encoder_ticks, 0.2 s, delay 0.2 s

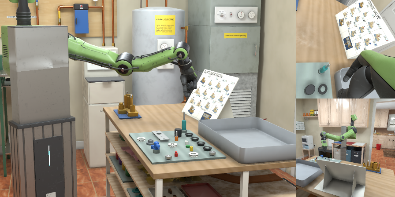R joints 125 133 47 -101 -81, -336 -641 1039, -18 11 -98, 45 -87 -18, 10, tips 15 29 125, 15 64 125, 6 44 74, -10 40 66. Torso joints 742. Base. Camera -1881 736 1401, 79 -59 -18, -59 -80 0
3466,3556,2583,902,1132,10,15,29,125,15,64,125,6,44,74,-10,40,66,742,0,0,2048

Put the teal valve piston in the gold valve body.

3660,3524,2667,975,1156,10,14,29,125,15,64,126,6,44,74,-10,40,67,742,0,0,2048
